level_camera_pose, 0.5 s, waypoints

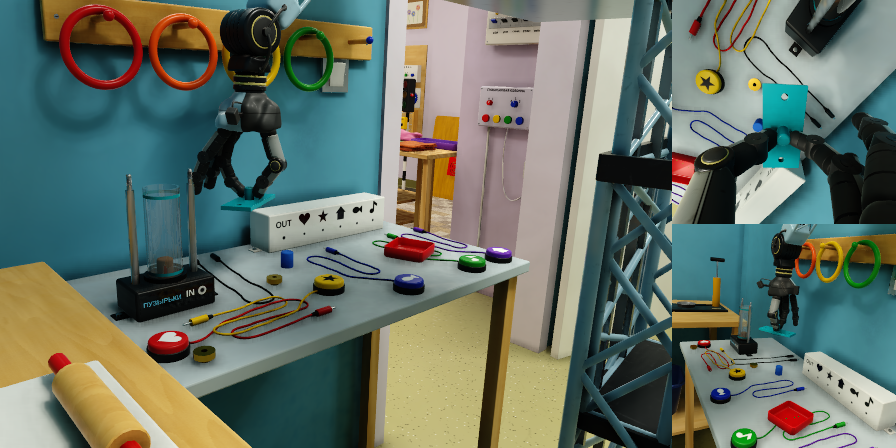R -160 199 1041, -2 100 1, -97 -2 23, 11, tips 0 -19 175, 30 94 176, 0 15 177, -30 95 177. Camera 370, 1 25 97, 100 -3 0
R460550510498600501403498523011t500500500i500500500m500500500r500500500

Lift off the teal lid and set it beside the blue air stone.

R461577520497600501400497506000t500517493m500475488
